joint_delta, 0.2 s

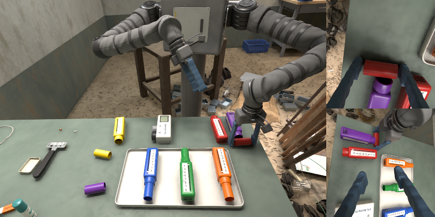R joints 76 20 -73 118 92 -88 -6, 449 121 235, 24 55 -80, 73 44 53, 58. L joints 70 60 -89 108 -132 93 44, 472 319 18, 0 0 -100, 38 -92 0, 79. Camera 1073 225 609, -74 -31 -60, -35 94 -6

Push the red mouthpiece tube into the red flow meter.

L499502501505496497505471
